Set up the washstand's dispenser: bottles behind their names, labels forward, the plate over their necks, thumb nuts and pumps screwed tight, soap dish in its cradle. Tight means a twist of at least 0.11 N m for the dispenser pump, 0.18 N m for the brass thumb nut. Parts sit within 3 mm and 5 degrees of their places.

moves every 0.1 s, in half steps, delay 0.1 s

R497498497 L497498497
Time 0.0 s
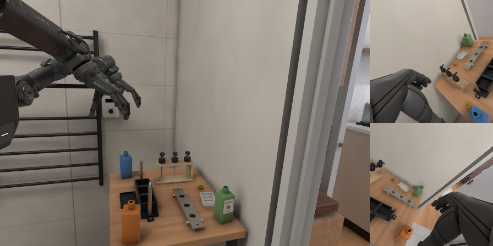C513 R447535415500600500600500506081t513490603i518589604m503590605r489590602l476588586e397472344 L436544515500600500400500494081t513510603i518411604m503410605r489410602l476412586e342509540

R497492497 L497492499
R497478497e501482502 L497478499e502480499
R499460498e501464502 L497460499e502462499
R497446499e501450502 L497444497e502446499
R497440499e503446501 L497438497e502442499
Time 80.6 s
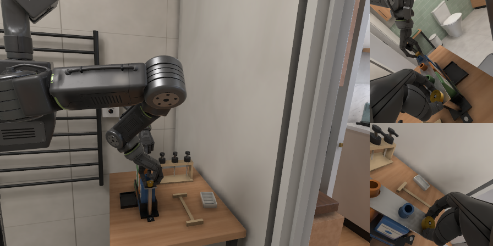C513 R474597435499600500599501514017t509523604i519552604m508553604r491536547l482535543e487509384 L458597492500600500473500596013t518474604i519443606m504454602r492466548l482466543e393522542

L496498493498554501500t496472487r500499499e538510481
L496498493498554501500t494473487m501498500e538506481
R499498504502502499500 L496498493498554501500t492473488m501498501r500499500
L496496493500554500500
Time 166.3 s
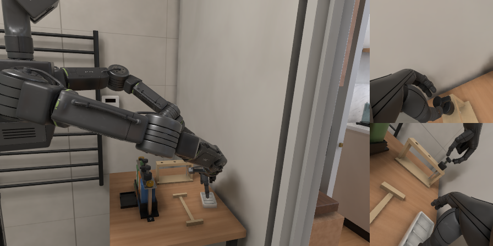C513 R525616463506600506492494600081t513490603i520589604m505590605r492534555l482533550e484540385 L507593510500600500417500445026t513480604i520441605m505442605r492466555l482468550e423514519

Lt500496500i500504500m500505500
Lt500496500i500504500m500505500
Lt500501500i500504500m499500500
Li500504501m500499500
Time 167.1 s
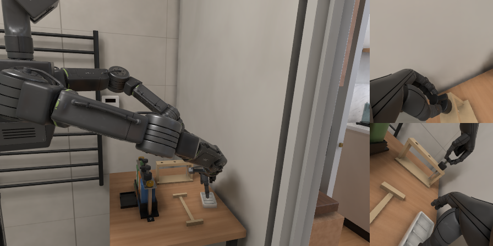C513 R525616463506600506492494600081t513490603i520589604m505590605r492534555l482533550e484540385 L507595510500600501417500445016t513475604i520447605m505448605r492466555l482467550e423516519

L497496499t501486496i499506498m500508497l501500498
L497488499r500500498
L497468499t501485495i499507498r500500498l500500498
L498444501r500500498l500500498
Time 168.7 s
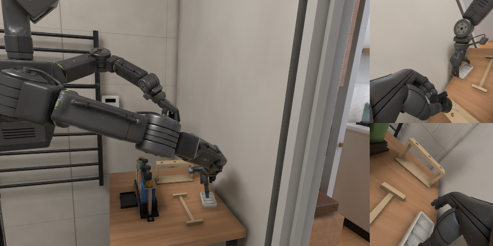C513 R525616463506600506492494600081t513490603i520589604m505590605r492534555l482533550e484541385 L484561495499600501401499515014t514474604i519447605m505448605r492465547l482465543e399495535

L386496421498606501500
L397506430498594501500t500481493r499499500e471538522
L423520449498570501500e486536515
L450530468498546501500e498528507
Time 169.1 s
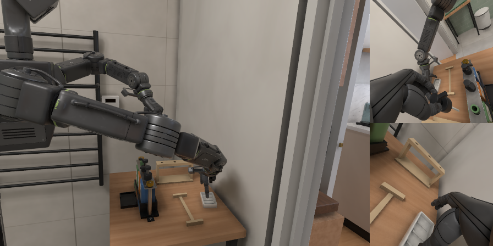C513 R525616463506600506492494600081t513490603i520589604m505590605r492534555l482533550e484541385 L466559483500600502425499566014t514474604i519447605m505448605r492464547l482465543e390500540

L473528481
hold
hold
hold
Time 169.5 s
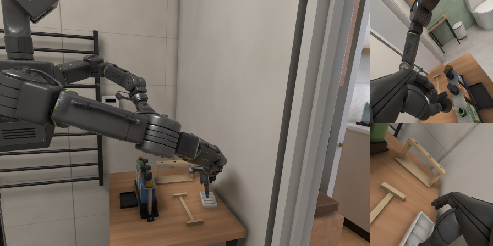C513 R525616463506600506492494600081t513490603i520589604m505590605r492534555l482533550e484541385 L460563479500600501439499579014t514474604i519447605m505448605r491464547l482465543e390503541

hold
hold
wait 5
Lt499481493
hold
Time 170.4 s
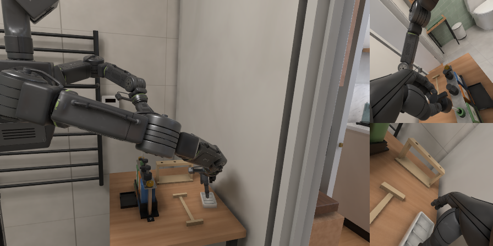C513 R525616463506600506492494600081t513490603i520589604m505590605r492534555l482533550e484541385 L460564479500600501439499579014t514474604i519447605m505448605r491464547l482465543e390503541

hold
hold
hold
hold
hold
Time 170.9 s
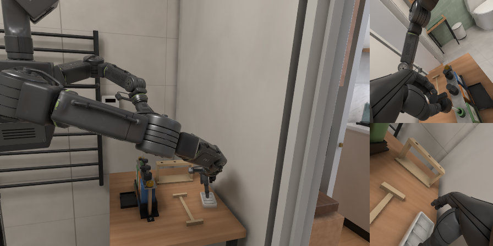C513 R525616463506600506492494600081t513490603i520589604m505590605r492534555l482533550e484541385 L460564479500600501439499579014t512474604i519447605m505448605r491464547l482465543e390503541

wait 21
Lt502481494i499509497
hold
hold
hold
Rt500499500i500501499
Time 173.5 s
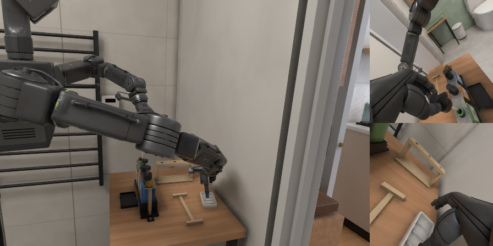C513 R525616463506600506492494600081t513490603i520589604m505590605r492534555l482533550e484541385 L460564479500600501439499579014t513474605i520447605m505448605r491464547l482465543e390503541

Rt500494498i500507497m500504499r500499504l500500501
Rt498487493i499515492m499511494r498508525l500500512
Rt500484489i498515490m498517489r496537540l497517534
Rt501486489i498514489m498516488r494570528l493552532
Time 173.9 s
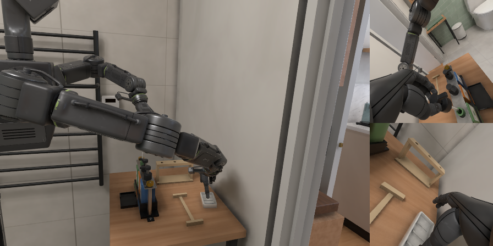C513 R525616463506600506492494600081t511480599i519600599m505597601r491536573l483532558e484541385 L460564479500600501439499579014t513474605i520447605m505448605r491464547l482465543e390503541

Rt501492492i499508492r499564508l490570506
Rm500505496r502540491l495551488
Rr503516492l499523483
Rl501508492
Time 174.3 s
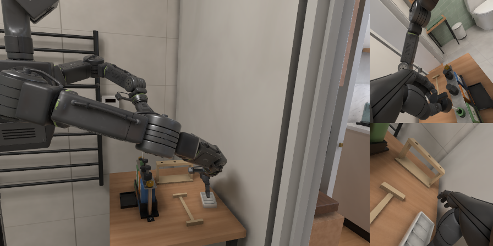C513 R525616463506600506492494600081t513469589i518609590m503610591r489607590l474600576e484541385 L460564479500600501439499579014t513474605i520447605m505448605r491464547l482465543e390503541

R497504499t500505505i500495505m500494505r500496504l502499502
R497516497t500510508i500489508m500489508r500495504l502494507 L496500499500500494500
R495530497t500506506i500499501m500499500r500495504l501496504 L494508500
R495538497t500506504i500498501m500499500r500495503l501497503 L494522500500500494500
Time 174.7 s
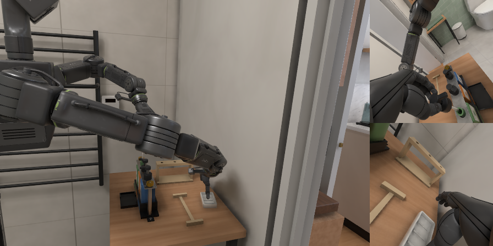C513 R525617463506600506493494600081t512475595i518603595m504603597r489606592l476600576e484541385 L460564479501600501439500579014t513474605i520447605m505448605r491464547l482465543e389503541

R497540497t500498499i500496503m500496503r500495503l500498502 L496544499
R497540497t500499499i500496503m500496503r500496503l500499501 L496570499
R497534497t500501500i500496503m500495503r500496503l500495504 L497586499
Rt500503502i500496503m500495503r500496503 L497590499e524538496
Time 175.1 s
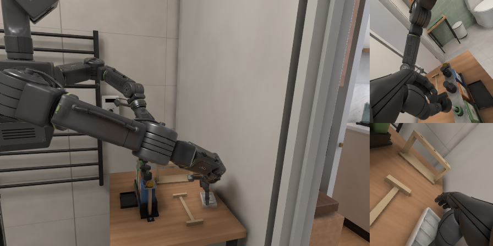C513 R525623463506600506492494600081t513476596i518601597m504601598r490600596l476597579e482546388 L460571479503600501439501579014t513474605i520447605m505448605r491464547l482465543e389506542

Rt500504502i500496503m500496503r500495503l500496503 L497578499e518532498
Rt500504502i500495503m500496503r500495503l500496503 L497556497e516522497
Rt500504502i500494503m500496503r500495503l500495503 L497538497
R497498499t500503502i500494503m500495503r500495503l500496503 L497526497
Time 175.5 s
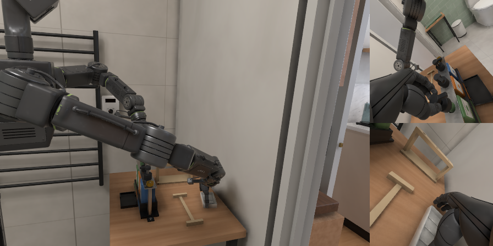C513 R524626463506600506492494600081t513481598i517595601m504596602r490594600l476591584e481548389 L460583479503600501439501579014t513474605i520447605m505448605r491464547l482465543e392511542

Rt500503502i500496503m500495503r500495502l500497502 L498518501500520500500e504532501
Rt500503502i500496502m500495502r500494501 L499512503502554499500e511552496
Rt500498499i500496502m500495501r500495500l500497501 L499506503500588500500
Ri500496501m500495500r500495500l500498501 L500502500498616501500
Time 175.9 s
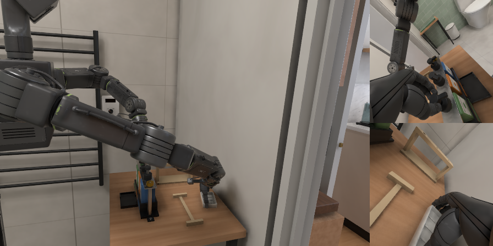C513 R524626463506600506493494600081t513484601i517589604m504590605r490588602l476587586e481548389 L460586479503600501451500587014t513474605i520447605m505448605r491464547l482465543e393515541

Ri500501500m500495500r500501500l500500501 L500498500496634501500e572552462
Rm500495500l500501500 L500498500494644502500t499482493i499511497e592526447
Rm500495500l500499500 L500498500494648502500t499487496i499508498m500508497e608494431
Rt500506502i500498500m500499500r500499500l500497502 L501498497496650501500t500496499i500502499m500503499e620462415
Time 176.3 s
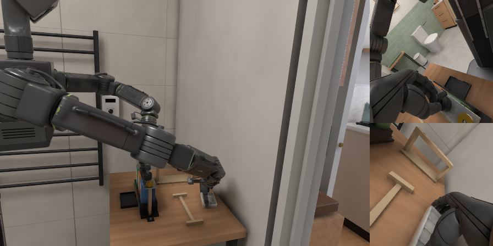C513 R525626463506600506493494600081t513481599i517590604m504584605r490588602l476586587e481548389 L460586480502600499518501598014t513473604i520446605m505447605r491464547l482465543e402523537

Rt500514505i500493502m500498501 L501498497496640501500t501501500i500499500m500499500e620422396
Rt500521506i500490503m500495501r500497501 L502496499498600501500t501501500i500498500m500499500e590426414
Rt500519505i500491503m500491501r500497501 L503496501500558500500t500501500i499498500m500498500
Rt500520504i500488503m500488500l501498501 Lt499502500i499498500m500497500
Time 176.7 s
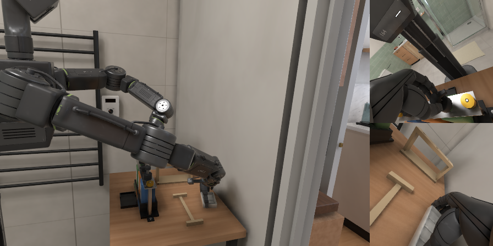C513 R525625463506600506493494600081t513486601i517588605m504586605r490587602l476583589e481548389 L461586479500600496575503566018t515475605i520444605m505446605r491464547l482465543e418515524

Rt499519504i500487503m500487500 L497496499t499507500i500494500m500494500r500500501l500500501
L498498480506502500500t499510500i500490500m500492500r500502503l500501503
L497496459509500501500i500493500r501503504
L492498448t499504500i500498500r500501505l501501504e519492475
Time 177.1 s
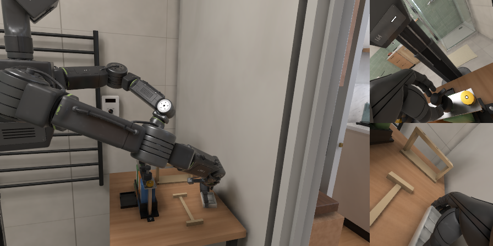C513 R525625463506600506492495600081t513486601i517587605m503585605r490586603l477581589e481548389 L461586478500600497580502561033t513483605i520436605m505439605r491465549l481466545e421512521

L481498449i500502500r500500503e513486481
L469498462r500499503l500500502e503488495
L457498476r500500502l500500501
L452498495l500501502
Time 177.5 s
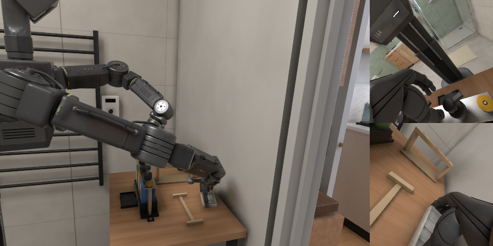C513 R525625463506600506493495600081t513486602i518587605m503585605r490586603l477581589e481548389 L458586471499600500580500561036t513485605i520436605m505437605r492466554l482467548e424510518

Rt499518504m500488500 L453498511r500500501l500500501
L462498527r500500501l500500501
L474500538
L491500543e483500518
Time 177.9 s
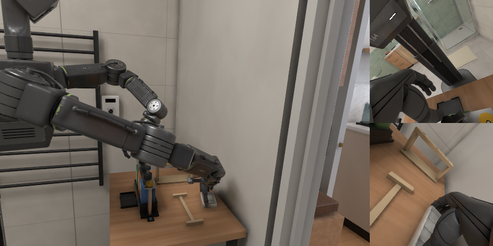C513 R525625463506600506493495600081t512485601i518587605m503585605r490586603l477581589e481548389 L452586472499600500579500561036t512485605i520436605m505437605r492466555l482467549e420508522

L508500544e490500509
L524500536
L538502526
L545502509t501503500
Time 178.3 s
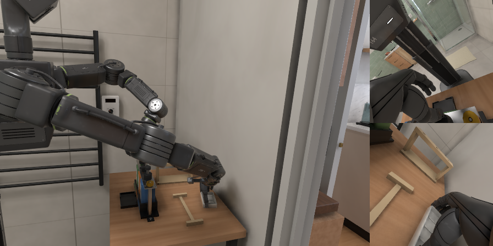C513 R525625463506600506493495600081t512485602i518587605m503585605r490586603l477581589e481548389 L453586479499600500579501561033t512482605i520436605m505437605r492466555l482467550e418508524

Rt499517503 L544502492
L536500474t499504500
L525500460
L508500453t497503500e524500471
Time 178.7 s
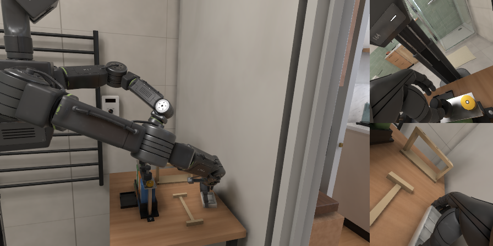C513 R525625463506600505493495600081t513486602i518587605m503586605r490586603l477581589e481548389 L459586478499600500579501561036t515485605i520436605m505437605r492466555l482467550e421511521

L491500452
L472500461t497501499
Rt498515503i499486503 L460500473t497499499
L453500490
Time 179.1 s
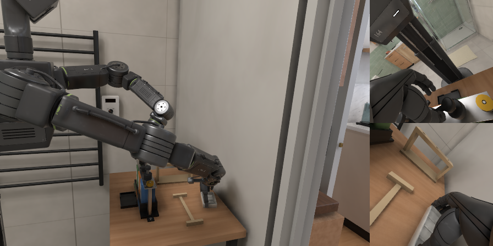C513 R525625462506600505493495600081t513486602i518588605m503586605r490587603l477581589e481548389 L458586471499600500579500561040t513489604i520436605m505437605r492466555l482467550e424510518

L452500507t498496500
L460500526t500495500
L470500537t502494500e473492528
L488500546t504495500
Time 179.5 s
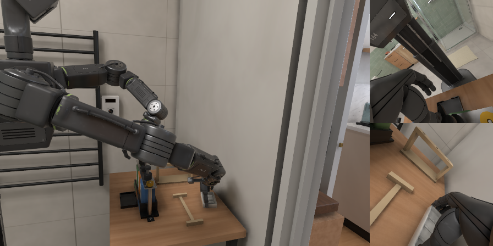C513 R525625462506600505492495600081t513486602i517587605m503586605r490586603l477581589e481548389 L452586472499600500580500561038t508487604i520436605m505437605r492466555l482467550e421509522

L505500547
L522502541t505500501
L535502529
L544502511t503505501
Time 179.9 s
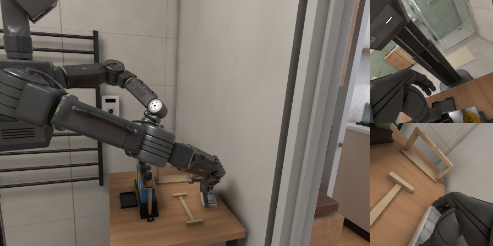C513 R525625462506600505492495600081t513486602i517587605m503586605r489586603l477581589e481548390 L453587479499600500579501561031t512480604i520436605m505437605r492466555l482467550e418509524

L544502494t502505501
L538502475t500506501e533508464
L528500462t499506501
L510500455t497505500
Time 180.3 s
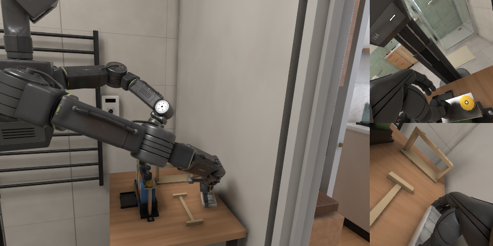C513 R525625463506600505493495600081t513486602i517587605m503586605r489586603l477581589e481548389 L459587478499600500579501561034t516483605i520436605m505437605r492466555l482467550e421511521

L495500453
L476500459t496501499
L463500470t496499499
Rt497515502i500486503m501487500r500496501 L454500488t496497500
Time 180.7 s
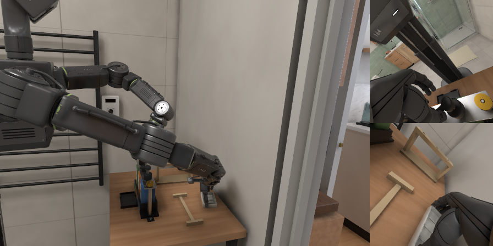C513 R525625463506600505493495600081t513486602i517587605m503586605r489586603l477581589e481548389 L459587471499600500579501561041t514490605i520436605m505437605r492466555l482467550e424511518

L451500503t497496500e478488524
L457500518t498495500
L468500523t500494500
Lt503494500
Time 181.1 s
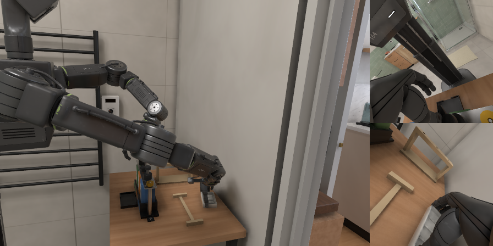C513 R525625462506600505493495600081t513487602i517588605m504586605r489587603l477581589e481548389 L452587471500600500580500561038t508488604i520436605m505437605r492466555l482467550e421509521

L487500513t506495500
Lt509495500
Lt511495500
Lt512495500
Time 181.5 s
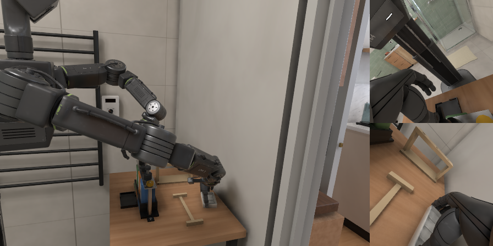C513 R525625462506600506493495600081t513487602i517588605m504586605r489587603l477581589e481548389 L451587473499600500580500560037t505486604i520436605m505437605r492466555l482467550e419509523

Lt514495500
Lt515495500
Lt516495500
Lt516495500
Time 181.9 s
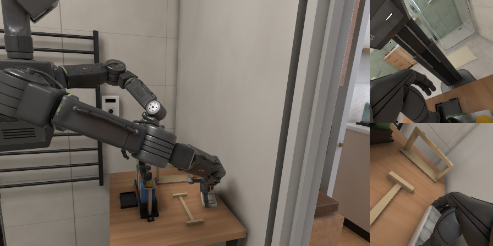C513 R525625462506600506493495600081t513487602i517588605m504586605r489587603l477581589e481548389 L451587473499600500580500560036t507486604i520436605m505437605r492466555l482467550e419509523

Lt517495500
hold
Lt518494499
L495500504t518494499
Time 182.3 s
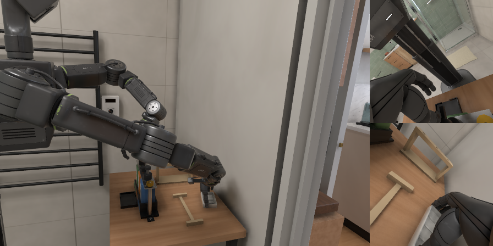C513 R525625462506600506493495600081t513487602i517588605m504586605r489587603l477581589e481548389 L451587472499600500580500560037t508486604i520436605m505437605r492466555l482467550e419509523

R496498501 L503498495t519494499
R494490502 L508490487t519494499
R492468501 L507470489500496500500
R485442501 L501446502500488500500e490468503
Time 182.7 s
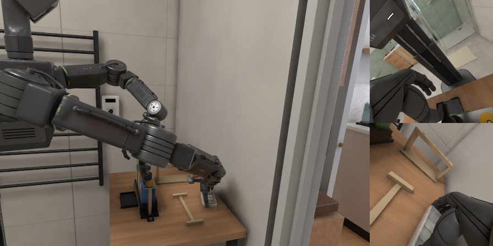C513 R525625462506600506492495600081t513487602i517588605m504586605r489587603l477581589e481548389 L452587471499600500580501560035t516484604i520436605m505437605r492466555l482467550e420509522

R470410497500498500500t496514503i500485504m501486501r501497501 L488428535502468499500
R451388497 L476426569502446499500t498502500
R431380495500494500500e529392440 L467436599500422500500t490505501
R416380494500494500500e522384445 L461452620500408500500t488505501e353490598
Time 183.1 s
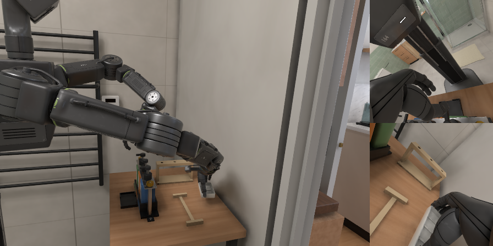C513 R521612463507600506492495600081t511485601i518586605m504585606r490586603l477581589e485539382 L451577477499600501568500573032t524481604i520436605m505437605r492466555l482467550e415503526

R405386491500492500500e512384452 L458470629500400500500t491503501e340508592
R396390490501492502500t499516503m500488500r500499500e504386461 L458488625500404500500t495501500e342530578
R389396488499492503500 L465508600500422500500e375538555
R384402487499490503500 L475520571500444500500e412540535
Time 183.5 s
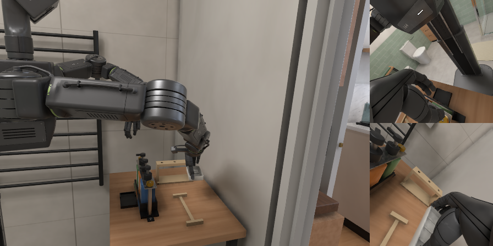C513 R507595462507600507488494599081t511485601i518586605m504585606r490586603l477581589e488520374 L445572496500600500524500597036t513485605i520436605m505437605r492466555l482467550e391502540

R380410486499490503500t500516503r500498501e488414477 L484520541e453528517
R376418486499490503500e488442470 L494512519502484499500e479518507
R370428488499490503500e490464470
R365436487500488500500e491466478 L497500499
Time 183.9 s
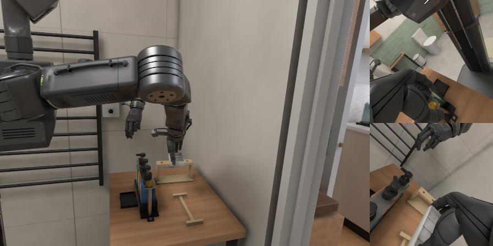C513 R489581460506600506483495598081t513486602i518587605m504586606r490587603l477581589e486505370 L443575503500600500505500600036t513485604i520436605m505437605r492466555l482467550e380507545

R360450489500488500500
R355466488500488500500
R353492489500488500500
R360520489501488502500
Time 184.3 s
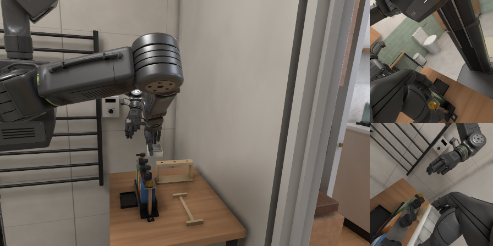C513 R468574458506600506477495597081t513486602i518587605m504586606r490587603l477581589e485499367 L442575503500600500504500600036t513485604i520436605m505437605r492466555l482467550e379508545

R373554491501490502500
R392584491501490502500
R415608492
R437622493
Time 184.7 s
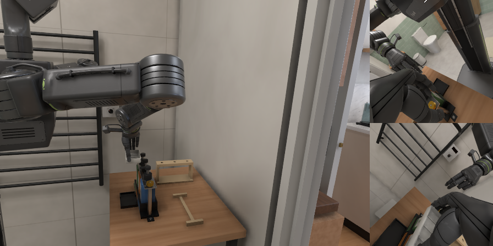C513 R449582457505600506472496596081t513486602i518587605m504586606r490587603l477581589e487508371 L443575503500600500504500600036t513485604i520436605m505437605r492466555l482467550e379508545

R456628495
R473626496502498499500
R487610498e489588510
R497592499
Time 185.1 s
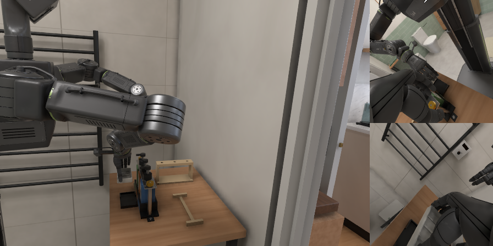C513 R442602457505600507470495595081t514486602i518587605m504586606r490587603l477581589e487528375 L443575503500600500504500600036t513485604i520436605m505437605r492466555l482467550e379508545

R509578501
R515570501
R518564503
R515554501
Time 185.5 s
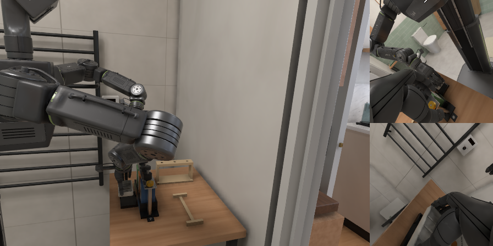C513 R444615457505600507470495595081t514486602i518587605m504586606r490587603l477581589e486538376 L443575503500600500504500600036t513485604i520436605m505437605r492466555l482467550e379508545

R509538501
hold
hold
hold
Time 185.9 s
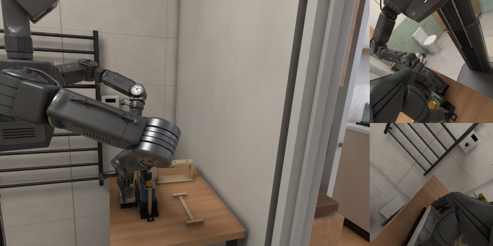C513 R445621458505600507470495595081t514486602i518587605m504586606r490587603l477581589e484542376 L443575503500600500504500600036t513485604i520436605m505437605r492466555l482467550e379508545

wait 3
R501498497
L501498496
R501500497
hold
hold
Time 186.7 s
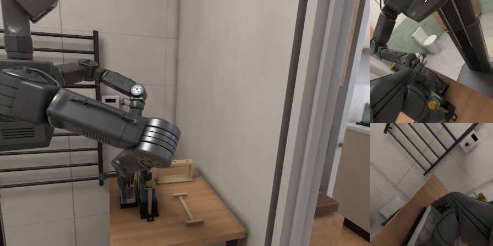C513 R446621458505600507470495595081t514486602i518587605m504586606r490587603l477581589e484542376 L443575503500600500504500600036t513485604i520436605m505437605r492466555l482467550e380508545

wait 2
R500500500500496500500t497515502i500485503m500487500r500499500
R502502499500494500500
R502506499500494500500
R499510498
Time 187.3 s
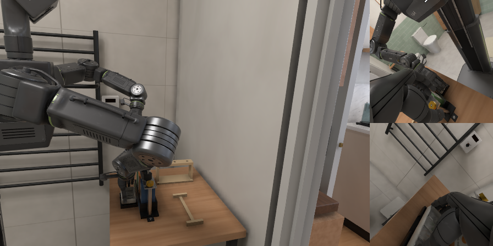C513 R446621458505600507468495595081t513488602i518588605m504587606r490588603l477581589e485542377 L443575503500600500504500600036t513485604i520436605m505437605r492466555l482467550e380508545

R497512499
R497512499
R497510499
hold
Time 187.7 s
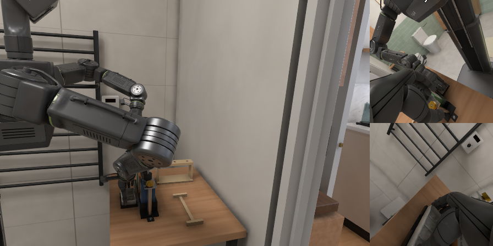C513 R446623458505600507467495594081t514488602i518589604m504587605r490588603l477581589e484542377 L443575503500600500504500600036t513485604i520436605m505437605r492466555l482467550e380508545

R499506498
hold
hold
R499498498
R499490498t496514502r500497501
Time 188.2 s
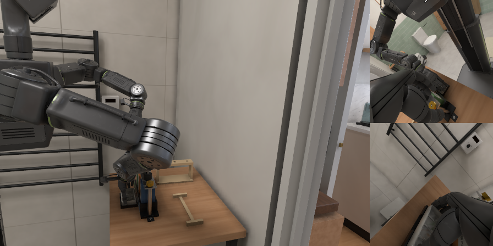C513 R446623458505600508467494594081t514488602i518589604m504587605r490588603l477581589e484543377 L443575503500600500504500600036t513485604i520436605m505437605r492466555l482467550e380508545

R499490496
R498492494
R498498494
R498504494498500501500
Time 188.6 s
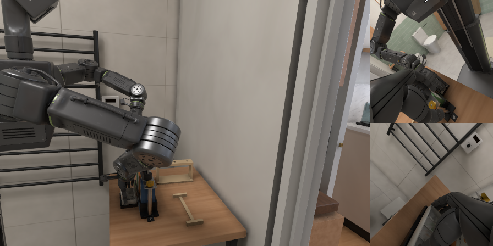C513 R446622457505600507467495594081t513487602i518588605m504587605r490588603l477581589e485542377 L443575503500600500504500600036t513485604i520436605m505437605r492466555l482467550e380508545

R499508496
R499510498
R499508498
hold
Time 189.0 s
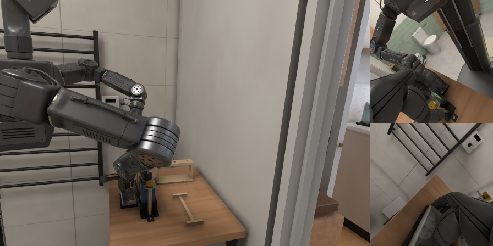C513 R446623457505600506467496594081t513487602i518588605m504587605r490588603l477581589e484542377 L443575503500600500504500600036t513485604i520436605m505437605r492466555l482467550e380508545

hold
hold
R499494498
R499490498
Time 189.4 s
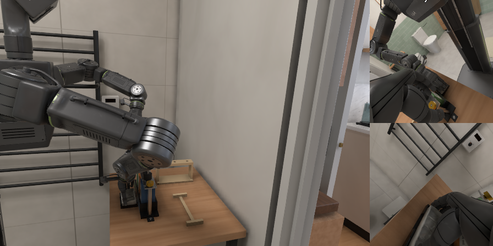C513 R446624457505600506467496594081t513487602i518588605m504587605r490588603l477581589e484542377 L443575503500600500504500600036t513485604i520436605m505437605r492466555l482467550e380508545

R497488497
R495492497
R495498497
R495504497
